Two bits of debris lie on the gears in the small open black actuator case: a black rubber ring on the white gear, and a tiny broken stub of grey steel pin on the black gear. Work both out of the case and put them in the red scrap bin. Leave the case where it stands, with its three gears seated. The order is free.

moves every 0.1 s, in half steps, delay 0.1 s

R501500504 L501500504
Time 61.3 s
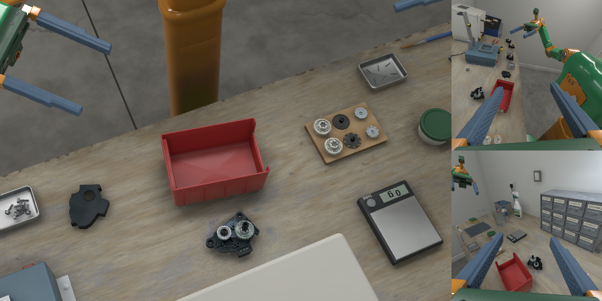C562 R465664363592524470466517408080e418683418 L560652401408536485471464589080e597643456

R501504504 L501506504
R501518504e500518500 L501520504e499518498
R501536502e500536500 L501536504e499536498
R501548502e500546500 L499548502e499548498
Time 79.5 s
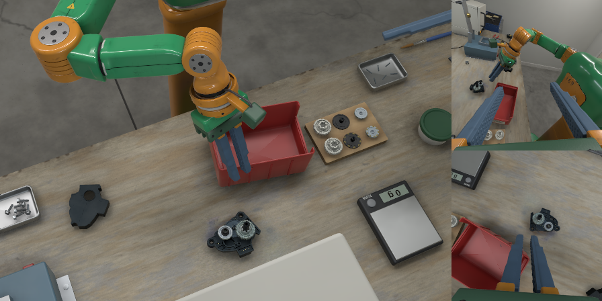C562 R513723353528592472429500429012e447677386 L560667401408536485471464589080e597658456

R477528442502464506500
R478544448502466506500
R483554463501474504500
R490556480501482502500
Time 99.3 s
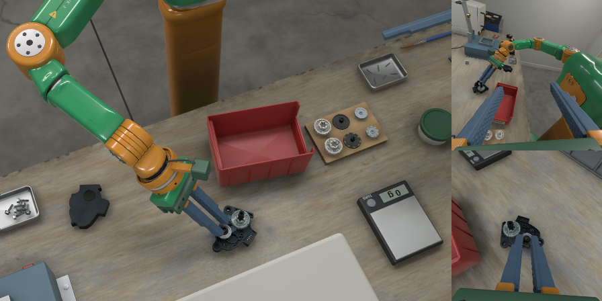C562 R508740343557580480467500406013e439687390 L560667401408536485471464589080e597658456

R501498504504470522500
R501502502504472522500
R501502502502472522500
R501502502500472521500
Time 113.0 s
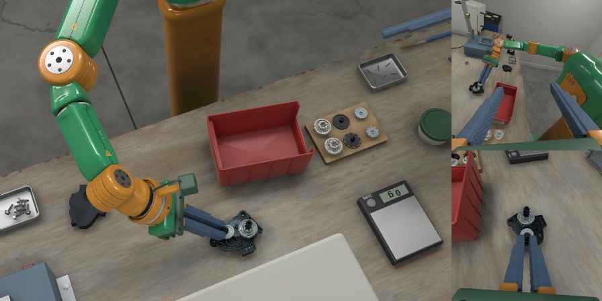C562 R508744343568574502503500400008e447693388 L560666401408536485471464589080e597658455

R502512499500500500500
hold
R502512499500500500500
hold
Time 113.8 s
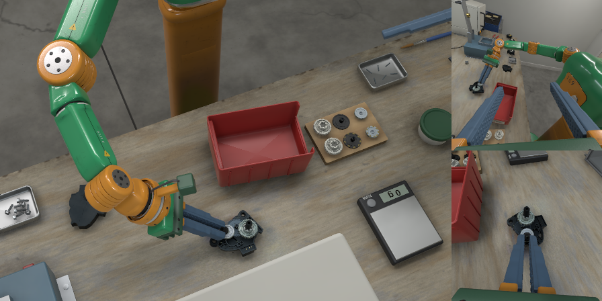C562 R508744343568573502503500400008e447693388 L560667401408536485471464589080e597658455

R499494502
R497494503
R495496504
R493498506
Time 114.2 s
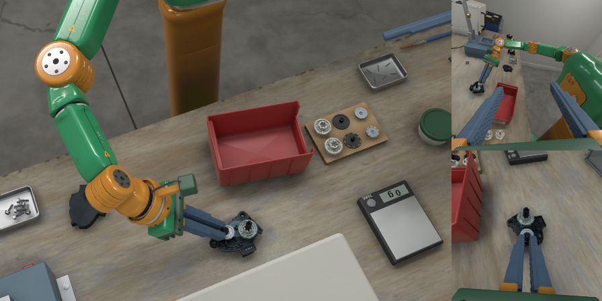C562 R508743342568573502503500400008e446692388 L560666401408536485471464589080e597658456

R493498504
hold
hold
hold
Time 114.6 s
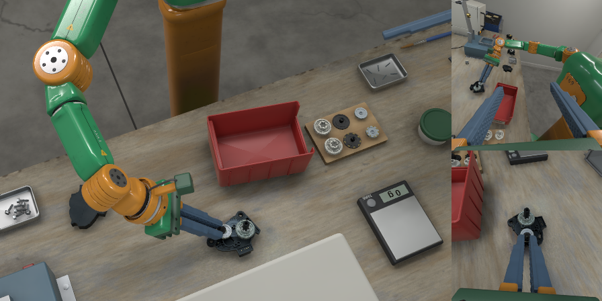C562 R507743342568573502503500400008e445692388 L560666401408536485471464589080e597658456

hold
R499502504
R499504504
hold
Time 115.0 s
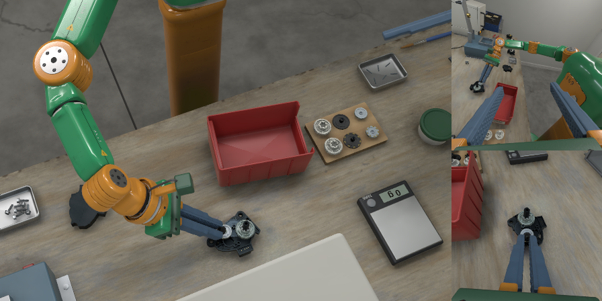C562 R507743343568573502503500400008e445693389 L560666401408536485471464589080e597658456

R501502502500500500510
R501502502500500500504
hold
hold
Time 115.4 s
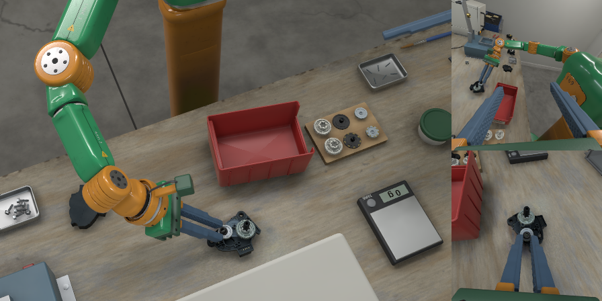C562 R507744342568573502503500400012e446693388 L560667401408536485471464589080e597658456

R499498504
R499494504
R499490504501500502500
R501492504501498512500
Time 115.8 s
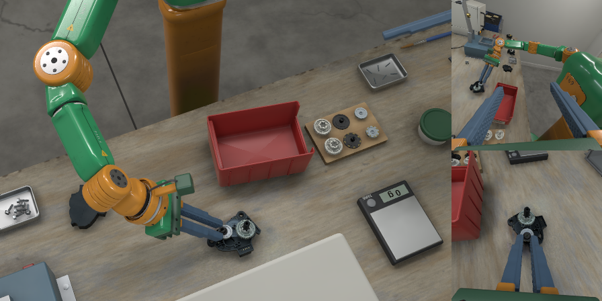C562 R507743343567574502503500400012e445692388 L560667401408536485471464589080e597658456

R505496503500498523500
R507498504498500530500
R507500504498500530500
R506498505500500529500
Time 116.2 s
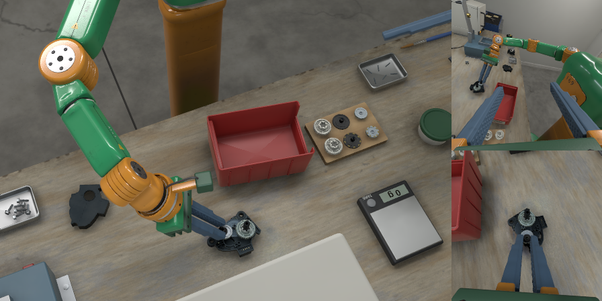C562 R508742343550586502504500400012e450688386 L560667401408536485471464589080e597658456

R504498505500500527500
R501498504499500517500
R499498502500500506500
R499500502
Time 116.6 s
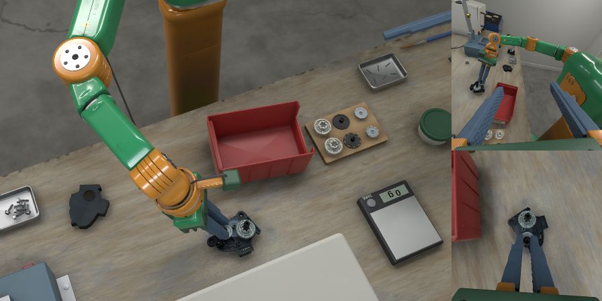C562 R509742343541591502503500400012e454686384 L560667401408536485471464589080e597658456

R499500502
hold
R499500502
R497502503500500500497
hold
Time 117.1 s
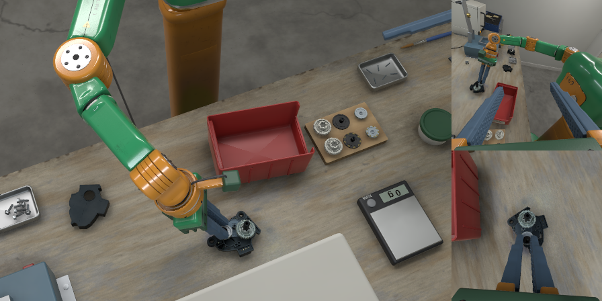C562 R509742342541591502503500400008e454686384 L560667401408536485471464589080e597658456

R499502502498500501497
hold
R499500504500500500500
R499498504
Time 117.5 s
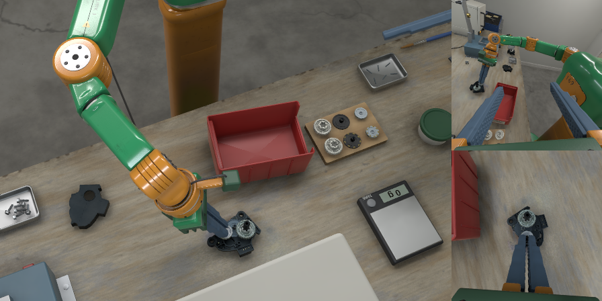C562 R508742342541591501503500400004e454686384 L560666401408536485471464589080e597658456

R499496502500500500497
R494496502
R490496503
R493498504500500500505
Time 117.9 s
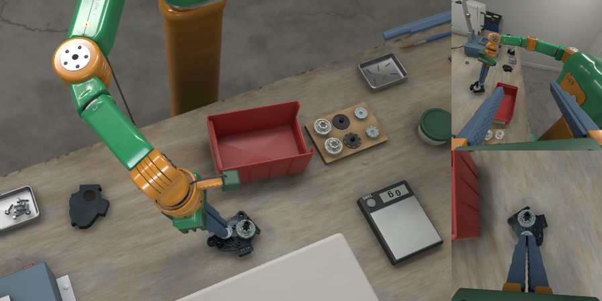C562 R508742342541591501503500400003e453686384 L560667401408536485471464589080e597658456

hold
hold
hold
hold
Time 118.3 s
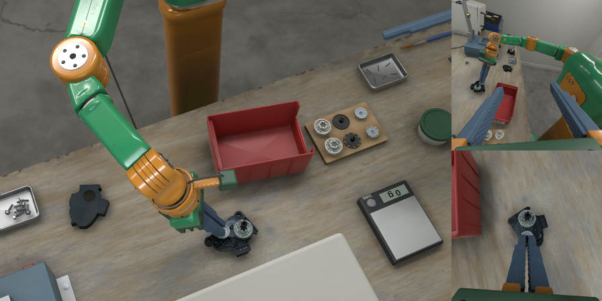C562 R507742342541591501503500400004e453686384 L560667401408536485471464589080e597658456

hold
hold
R499500502500500500490
R499502502500500500512
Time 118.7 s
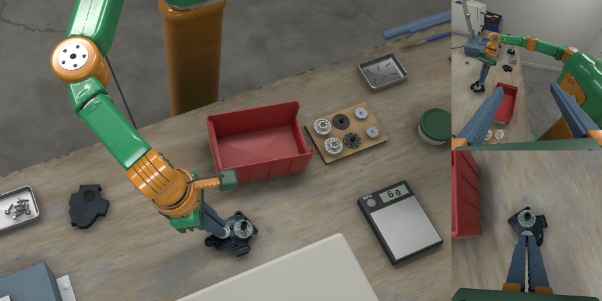C562 R507742342541591501503500400004e453686384 L560667401408536485471464589080e597658456

hold
hold
hold
hold
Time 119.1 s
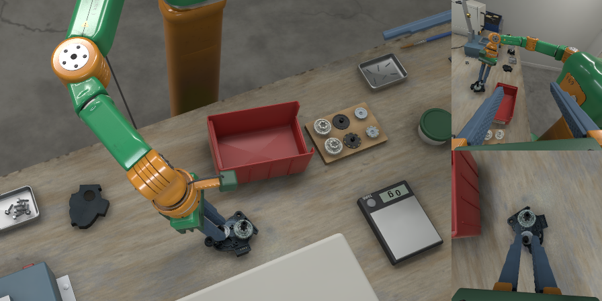C562 R507742342541591502504500400016e454686384 L560667401408536485471464589080e597658456

hold
hold
R500500506
R499500511
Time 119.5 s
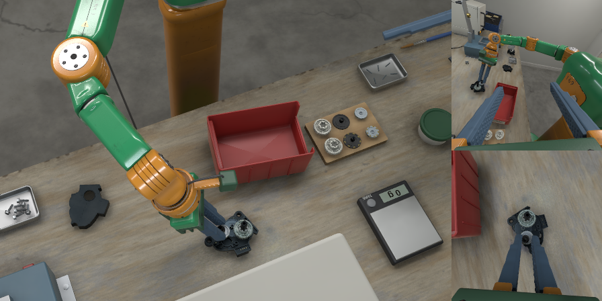C562 R507742342541591501503500400016e453686384 L560667401408536485471464589080e597658456

R499502511
R498504507
hold
R499500502
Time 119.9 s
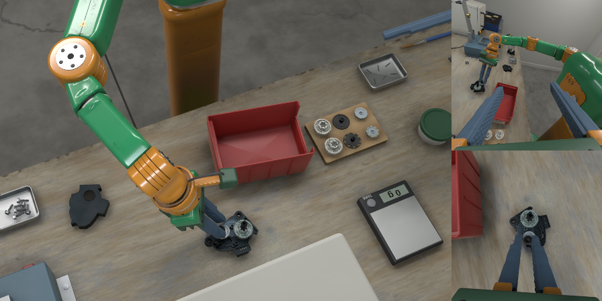C562 R507743344541591501503500400016e452686385 L560667401408536485471464589080e597658456

hold
R499498502500500500484
hold
hold
hold
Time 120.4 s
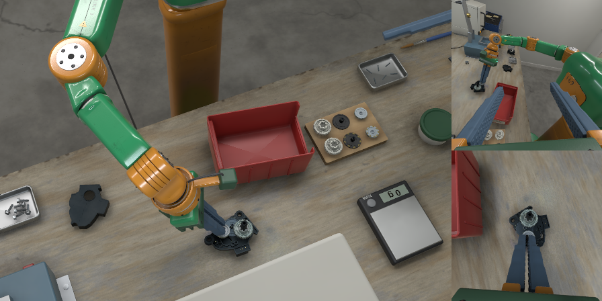C562 R507743343541591502503500400003e452686385 L560667401408536485471464589080e597658456

hold
R499496504
R499494504
R499496502
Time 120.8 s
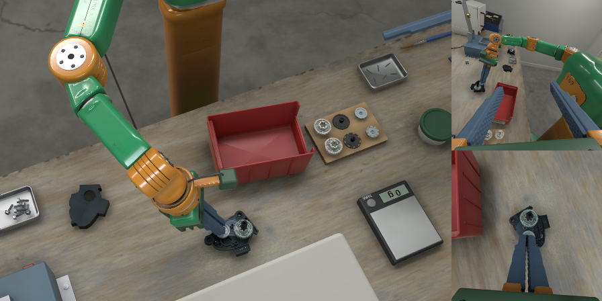C562 R507742344540591502503500400003e452686385 L560667401408536485471464589080e597658456

hold
hold
hold
R499494504
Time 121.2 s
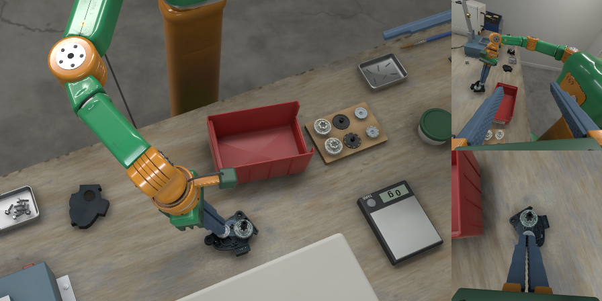C562 R507742343540591502503500400003e452686385 L560667401408536485471464589080e597658456

R499484504
R502462508499500498500
R506442515
R509430524501500498500
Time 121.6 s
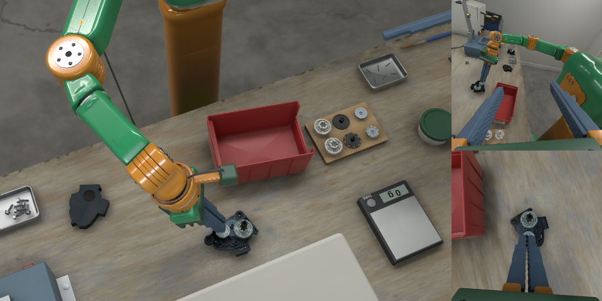C562 R508735345541591501503500400003e451683385 L560667401408536485471464589080e597658456

R513428531501502496500
R523442550500504492500
R534460567501504489500
R541482582502504487500
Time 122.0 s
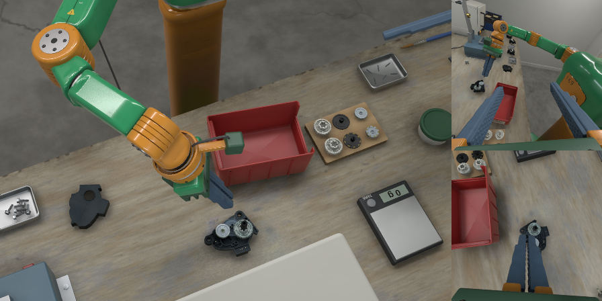C562 R512724352544590499501498400003e446679386 L560667401408536485471464589080e597658456

R544496591502506487500
R547504595502506485500
R546506591504506484500e489502505
R538506578504504486500e497504503
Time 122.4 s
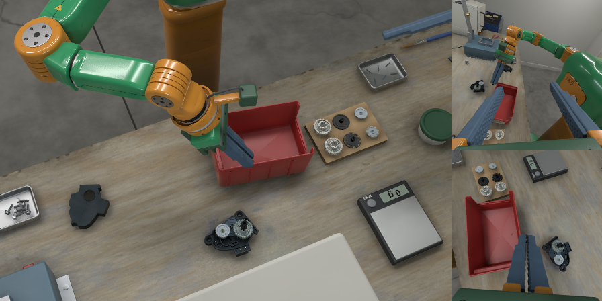C562 R521723370553585496496498400003e441680388 L560667401408536485471464589080e597658456

R528502559503502491500e500504500
R515502535502502493500
hold
hold
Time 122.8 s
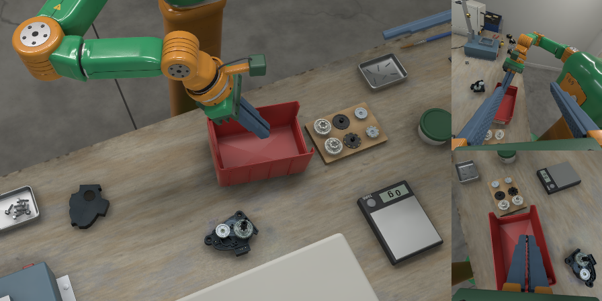C562 R526723380558582496493500400003e440681389 L560667401408536485471464589080e597658456

hold
hold
R501528502499500504500
R501558502500500508500
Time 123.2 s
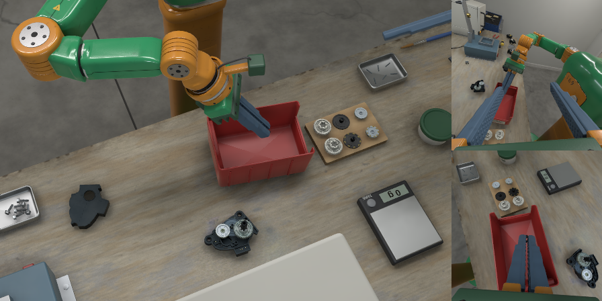C562 R526724380558582496493500400003e441681388 L560667401408536485471464589080e597658456

R499576502501500510500
R497578503500500513500
R497570503499500511500
R497558503500500508515
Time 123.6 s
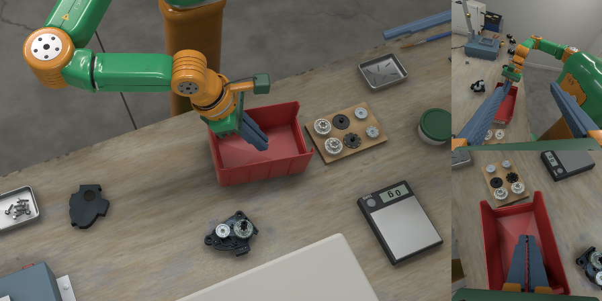C562 R526739380551586497494500400003e444687388 L560667401408536485471464589080e597658456

R497536503
hold
hold
hold
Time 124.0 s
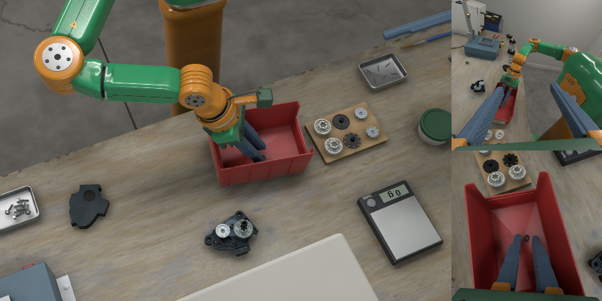C562 R526746380549587497494500400018e445689388 L560667401408536485471464589080e597658456

hold
R498470501
R499438502
R501412502
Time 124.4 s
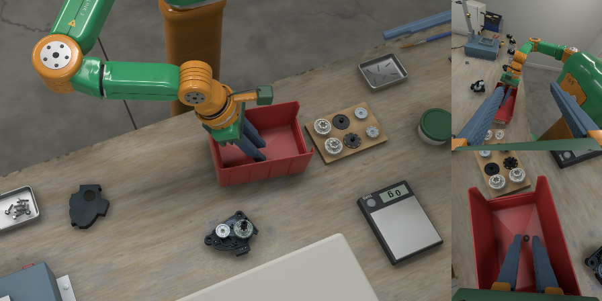C562 R526739380549587497493500400018e445687387 L560667401408536485471464589080e597658456

R501402502500500500540
R501398504500500500540
R499400504500498500540e511450495 Le498500494
R499414504500498500540
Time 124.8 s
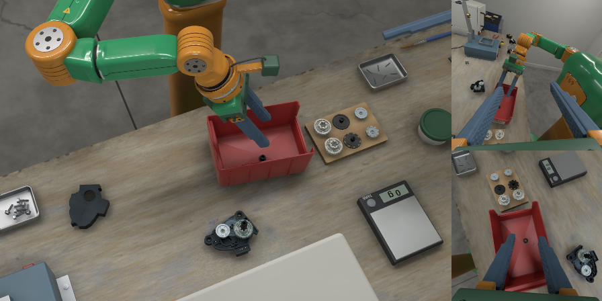C562 R526719380548588496493500400058e446677386 L560667401408536485471464589080e597658456

R499434502502500499522
R501462502
hold
hold
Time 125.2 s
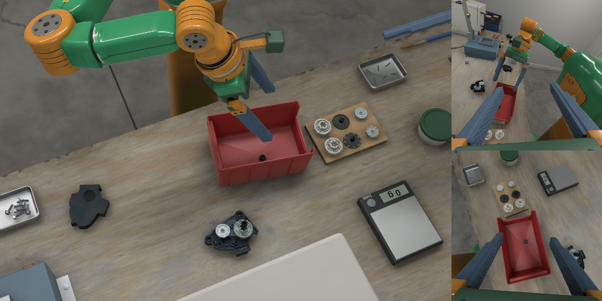C562 R526710380548588497493500400080e448673386 L560667401408536485471464589080e597658456

hold
hold
hold
hold
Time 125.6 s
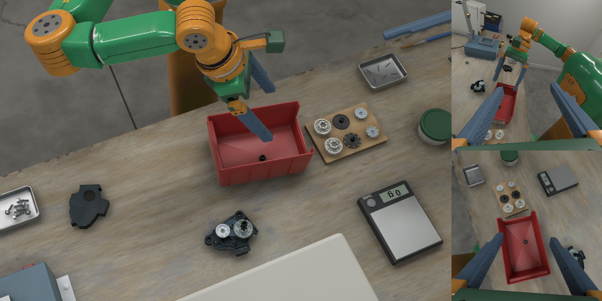C562 R526710380548588497493500400080e448673386 L560667401408536485471464589080e597658456

hold
hold
hold
hold
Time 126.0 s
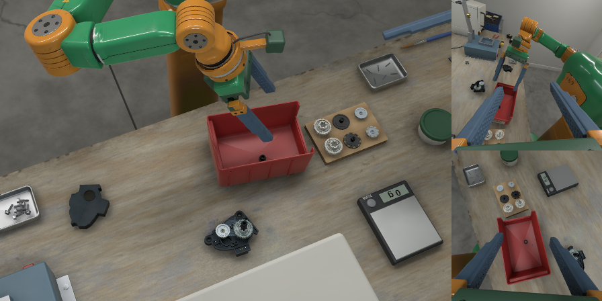C562 R526710380548588497493500400080e448673386 L560667401408536485471464589080e597658456

done
